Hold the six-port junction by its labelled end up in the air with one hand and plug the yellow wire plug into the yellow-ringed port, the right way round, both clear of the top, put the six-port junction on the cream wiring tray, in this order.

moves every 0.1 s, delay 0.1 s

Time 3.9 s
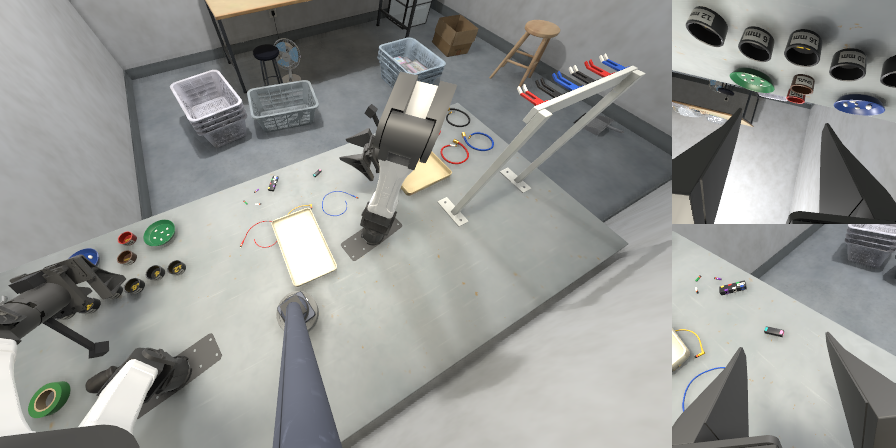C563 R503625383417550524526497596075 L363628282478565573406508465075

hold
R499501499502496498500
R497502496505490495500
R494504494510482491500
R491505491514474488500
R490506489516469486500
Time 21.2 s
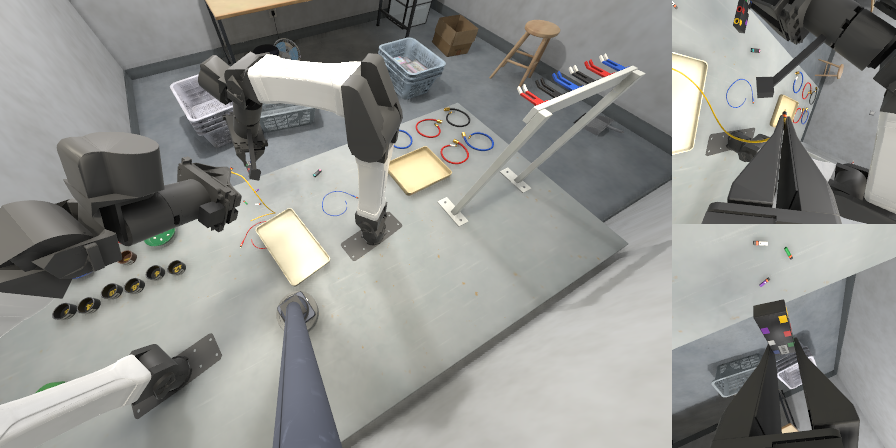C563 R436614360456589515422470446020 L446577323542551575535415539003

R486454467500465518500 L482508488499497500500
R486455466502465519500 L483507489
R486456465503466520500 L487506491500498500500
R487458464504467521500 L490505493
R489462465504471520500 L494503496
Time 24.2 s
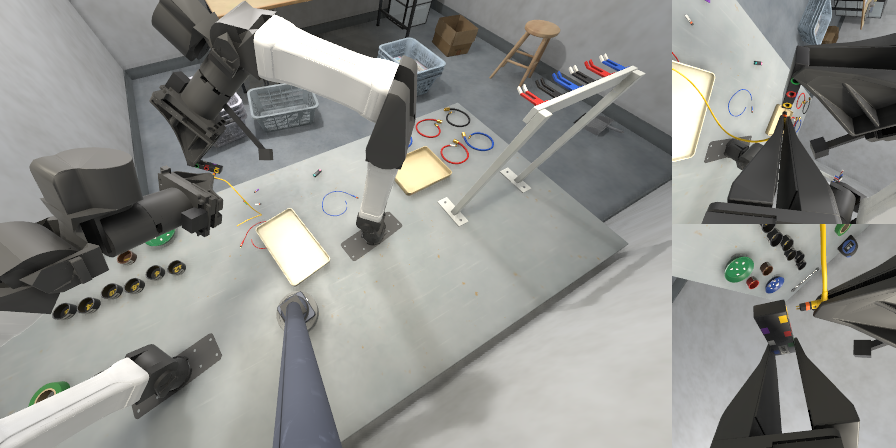C563 R426583332426558467508459409020 L438579323540548578529413539003

L500500501
L500499501
L499498503
L499497505501499500500
L499497504
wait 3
R500497498499499501500
R501496496498498501500
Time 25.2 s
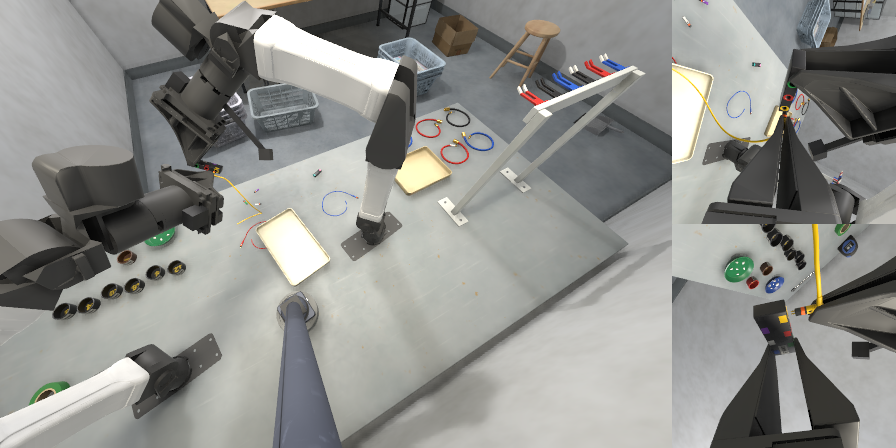C563 R426583332426558467508459409020 L438579324539548578529413540003

R502495492498497501500 L498499502500499500500
R502494488496497501500 L497500503500498500500
R504493485494496500500 L496502505499498501500
R506491479492495500500 L494504507499497502500
R508487471489493500500 L492507509498495502500
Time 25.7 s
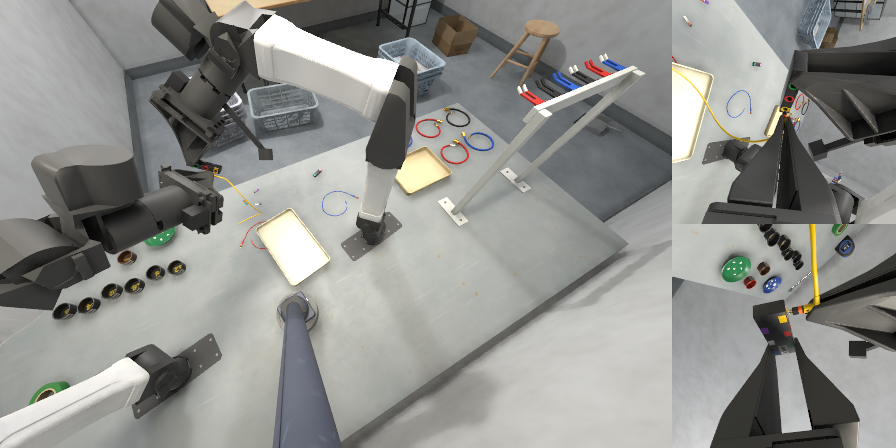C563 R426582331426558465510458410020 L438579324539549578528413540003

R510485466487491500500 L490509510498494503500
R511484465487491500500
L490508509
hold
hold
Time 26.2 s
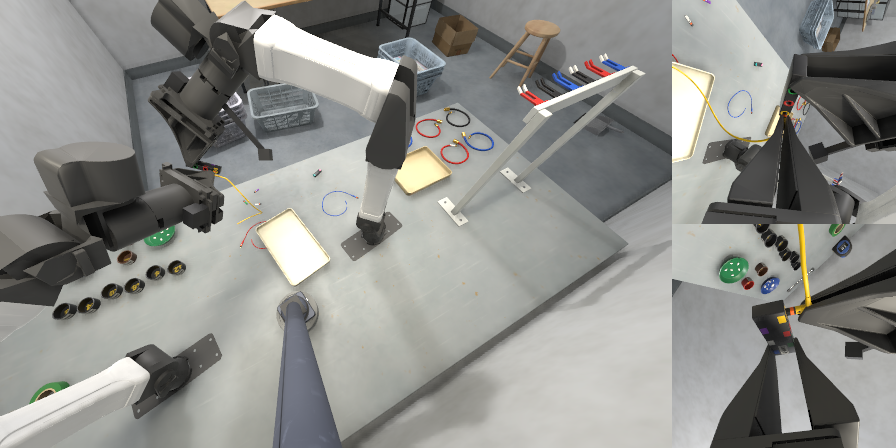C563 R426582330426557464511457410020 L438579324539550577528414541003

hold
R517478454482488499500 L485513512497489506500
R524471442476485498500 L481518514496484509500
R530465433472482497500 L476523517495483510500
R536460425468480496500 L472527519494485510500
R540456419466478495500 L469528520494484511500
R544453416464477495500 L467528520495482512500
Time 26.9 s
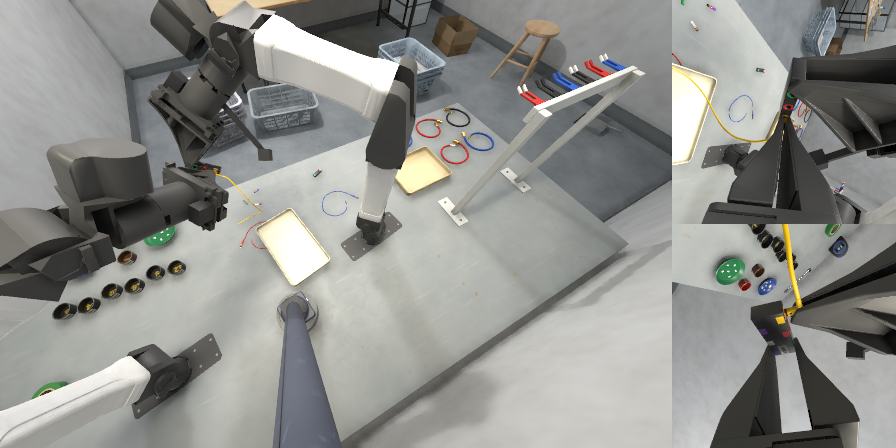C563 R427581329427556461512454412020 L438581325533554577529416546003

R545453415464476495500 L467528519496481513500
R544455418465477494500 L469527518498481513500
R536464431472481495500 L475521515499486510500
R526474447479486497500 L481515512500491506500
R518482461485491498500 L485511509501496503500
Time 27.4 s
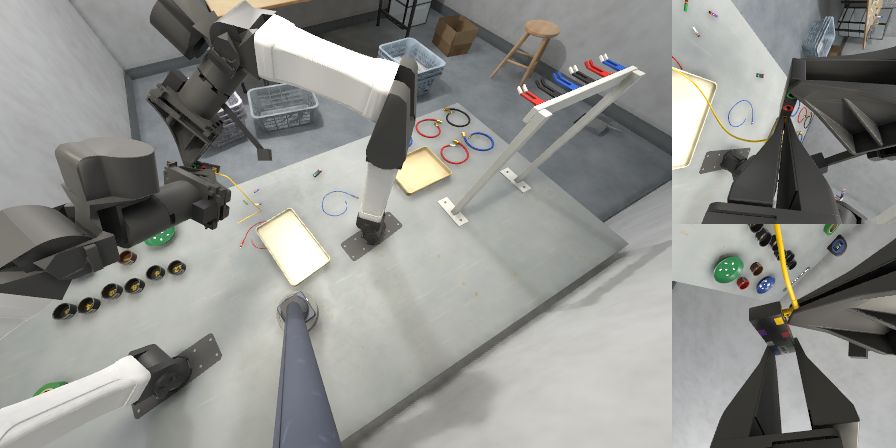C563 R426581329426556462512455411020 L438580326530553579528416546003

R512489474491494499500 L490508507502499501500
R509491480493495499500 L494503503502500500500
R507493484494496500500 L496500501501499500500
R506493486495497500500 L496500501
L496501501501498501500
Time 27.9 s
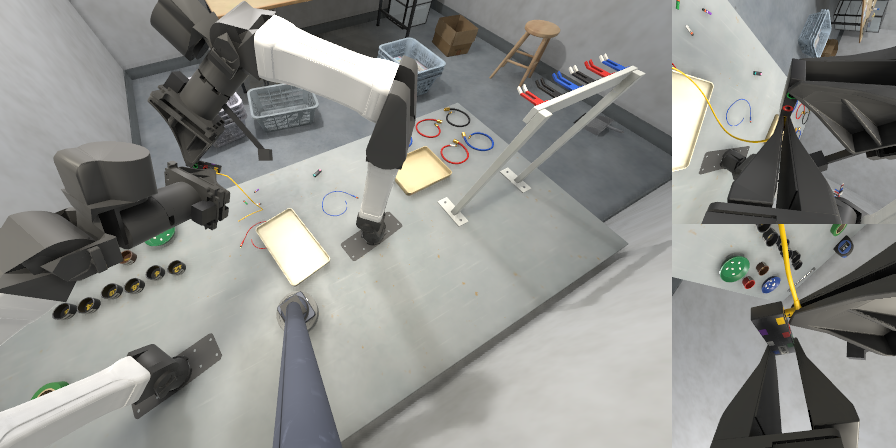C563 R426582331426557465510458410020 L438580326534550580528414542003

hold
L495501502
R505494488 L496500502
R501499501500500500500 L500496499502501499500
R498503513505503500500 L503492497503503498500
R496505517506504500500 L505491496504504498500
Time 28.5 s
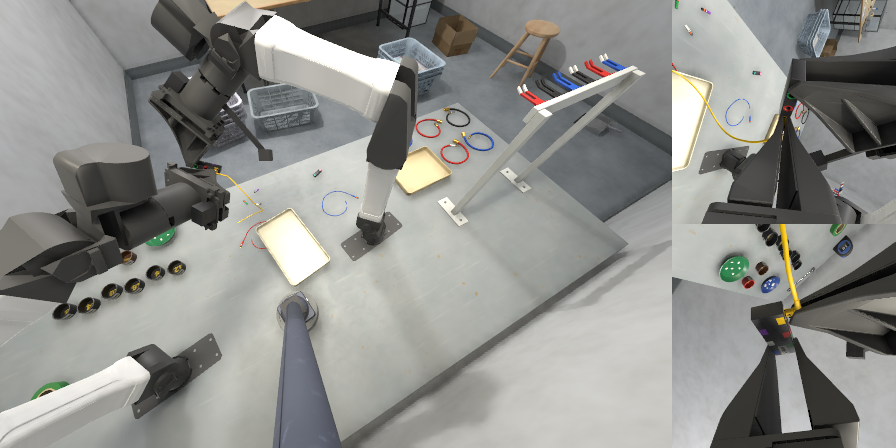C563 R426582331426557465510458410020 L438580326534549580528413541003

R495506517506504500500 L503491496
R498503507502501500500 L499494498502501499500
R501499498499499500500 L496497500500499500500
R501499497498499499500 L498498499
hold
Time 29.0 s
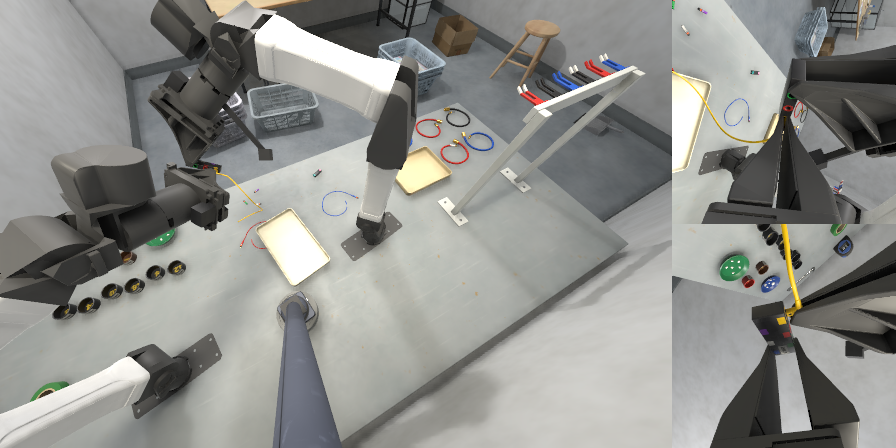C563 R426582331426557465511459410020 L438579326535548580528413540003

L498498500
L498498500500499500500
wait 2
L497498500500499500517
L498498500
hold
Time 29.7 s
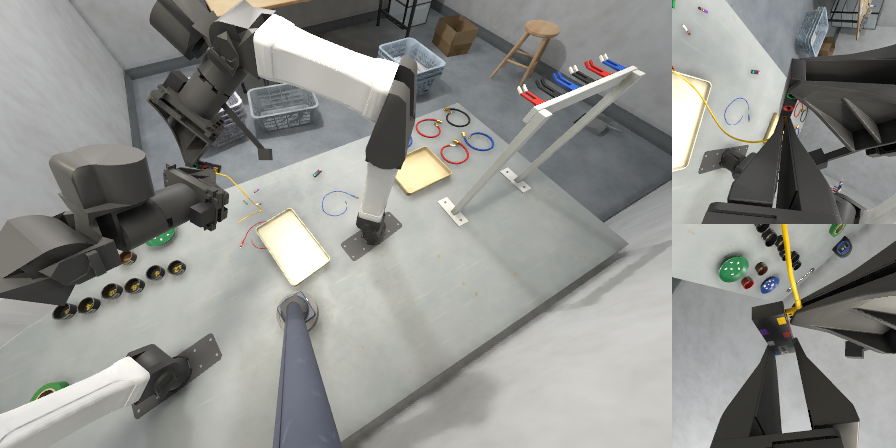C563 R426582331426557465510458410020 L438579326535548580528413540014

hold
L497498499
L494494491
L488488480500497500500
R504501501499502497500 L474483469501493500500
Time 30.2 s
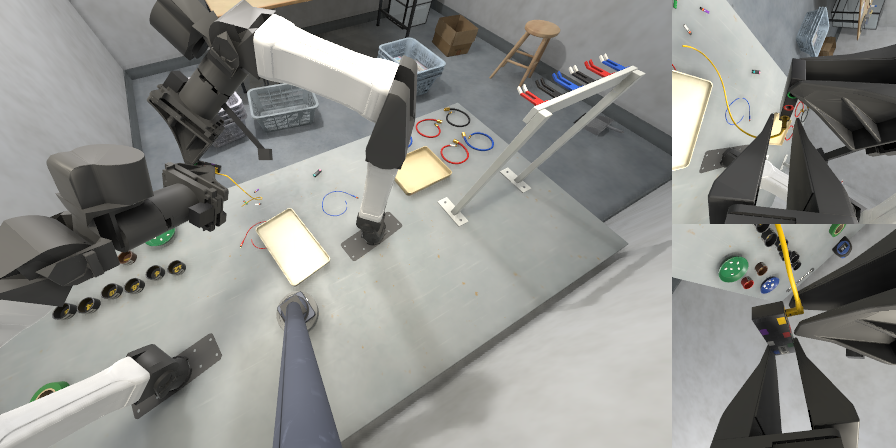C563 R426582331426557465510458410020 L438579325535549580528413540020

R509504502498505493500 L463483463501490500500
R520509500497511486500 L455489465500487500500
R530513497497517478500 L455496472500486500510
R537516495499522475500 L460501481500487500500
R539518491502524475500 L468503487500489500500
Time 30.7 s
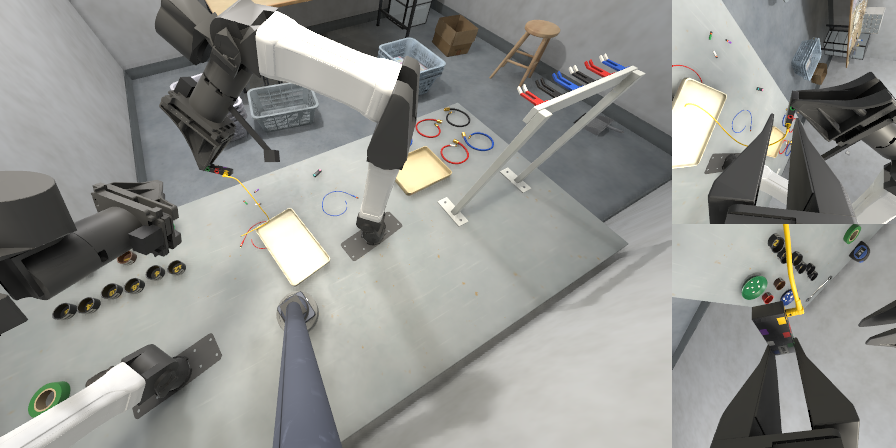C563 R435587331436572475484455412020 L418573309519547586520412544030

R542523487506526477500 L478503492499492500500
R542530486510527479500 L485503496499495500500
R541539484513526483500 L492502498
R538546484515524487500
R531552484515520492500
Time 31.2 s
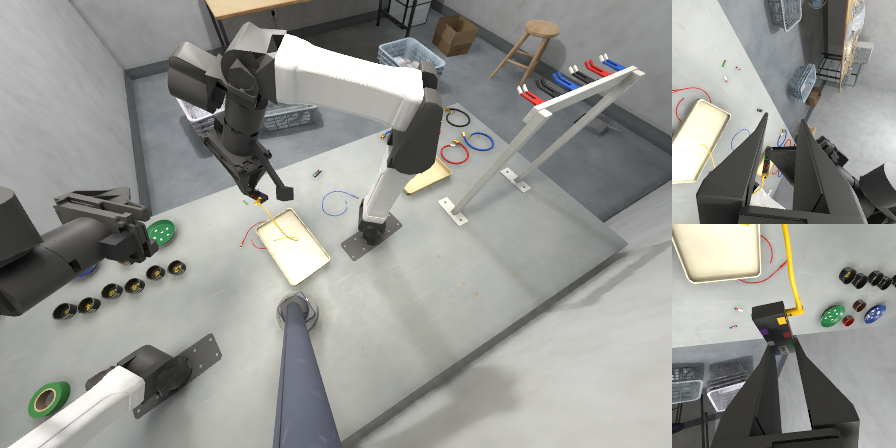C563 R454602324461592509436481426020 L410573306510548587515413546030

R523556486515517496500
R514559488512513499500
R508559491510509500500
R503554493506505500500
R499548496504503500500
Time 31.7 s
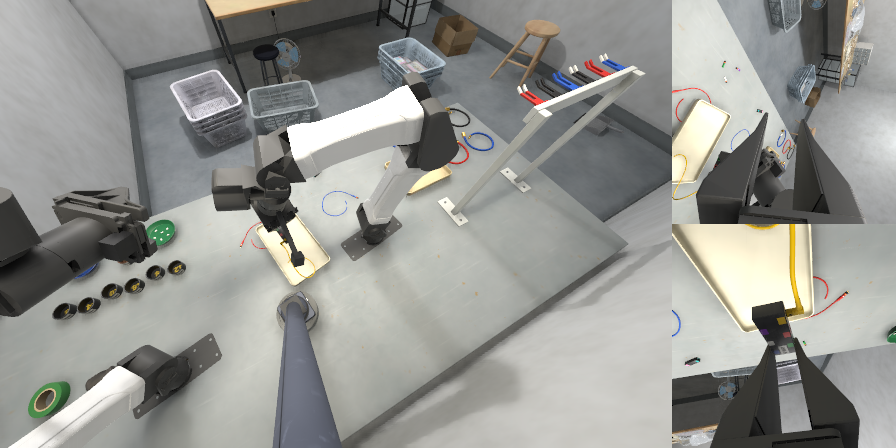C563 R462627318471589535420498440020 L410573306510548587515413546030

R497537498
R497526499
R499514500
hold
hold
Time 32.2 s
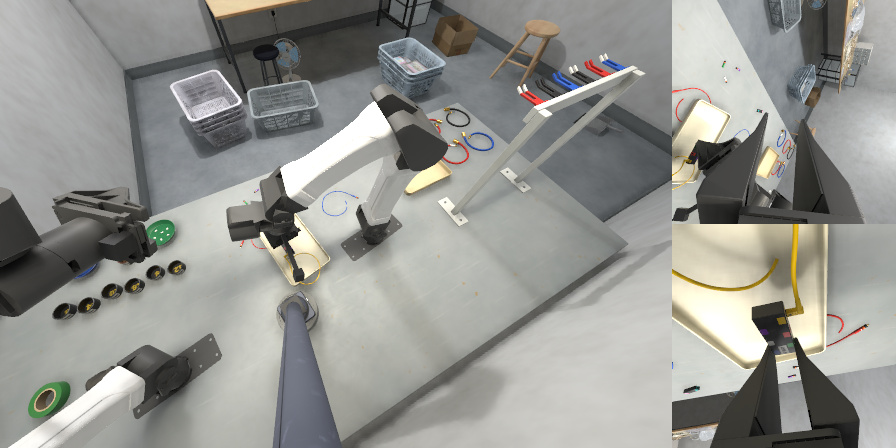C563 R461643317472588538419499442020 L410573306510548587515413546030

R500501500
R499502502
R493506509
R486511517
R483515521
